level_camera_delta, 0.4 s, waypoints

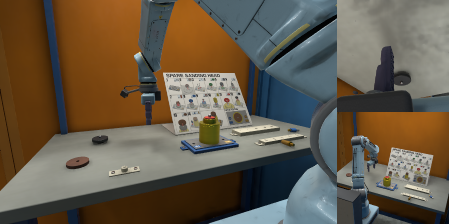R -71 129 616, 0 100 0, 7 0 -100, 71. Camera 229, 0 18 98, 100 1 0

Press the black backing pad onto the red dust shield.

R340530527501505499500
